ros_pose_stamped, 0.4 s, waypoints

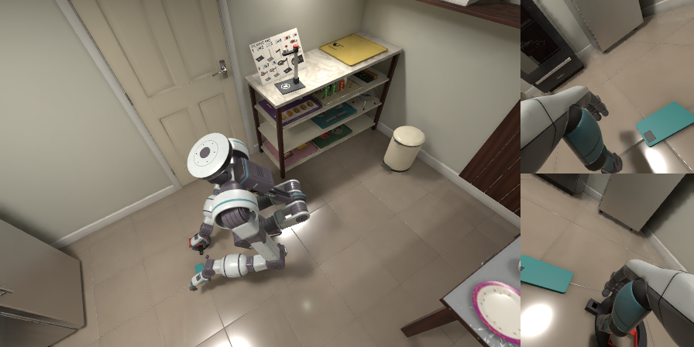R 571 -47 86, -1 1 -100, 100 3 -1, 38, tips 21 29 153, 34 87 155, 9 87 154. L 545 257 137, 1 0 -100, -96 -28 -1, 87, tips 22 -4 153, 30 -112 155, 6 -112 154. Base. Camera 7 871 1976, -1 -63 -77, -98 16 -11
right_pose: {position: {x: 0.5712, y: -0.0466, z: 0.0861}, orientation: {x: -0.696, y: -0.718, z: 0.000, w: 0.007}}
right_gripper: {position: 0.0383}
right_thumb: {thumb_x: 0.0213, thumb_y: 0.0286, thumb_z: 0.1534}
right_index: {index_x: 0.0337, index_y: 0.0872, index_z: 0.1545}
right_middle: {middle_x: 0.0091, middle_y: 0.0872, middle_z: 0.1544}
left_pose: {position: {x: 0.5451, y: 0.2566, z: 0.1375}, orientation: {x: -0.801, y: 0.598, z: -0.004, w: 0.003}}
left_gripper: {position: 0.0872}
left_thumb: {thumb_x: 0.0216, thumb_y: -0.0042, thumb_z: 0.1529}
left_index: {index_x: 0.0298, index_y: -0.1118, index_z: 0.1546}
left_middle: {middle_x: 0.0059, middle_y: -0.1118, middle_z: 0.1544}
base: {forward: 0.0000, left: 0.0000, turn_left: 0.000}

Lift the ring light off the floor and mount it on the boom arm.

right_pose: {position: {x: 0.5865, y: -0.0304, z: 0.0235}, orientation: {x: -0.699, y: -0.715, z: 0.000, w: 0.007}}
right_gripper: {position: 0.0382}
right_thumb: {thumb_x: 0.0218, thumb_y: 0.0291, thumb_z: 0.1531}
right_index: {index_x: 0.0336, index_y: 0.0874, index_z: 0.1546}
right_middle: {middle_x: 0.0091, middle_y: 0.0880, middle_z: 0.1544}
left_pose: {position: {x: 0.5449, y: 0.2568, z: 0.1377}, orientation: {x: -0.801, y: 0.598, z: -0.004, w: 0.003}}
left_gripper: {position: 0.0868}
left_thumb: {thumb_x: 0.0216, thumb_y: -0.0038, thumb_z: 0.1528}
left_index: {index_x: 0.0298, index_y: -0.1116, index_z: 0.1542}
left_middle: {middle_x: 0.0059, middle_y: -0.1114, middle_z: 0.1544}
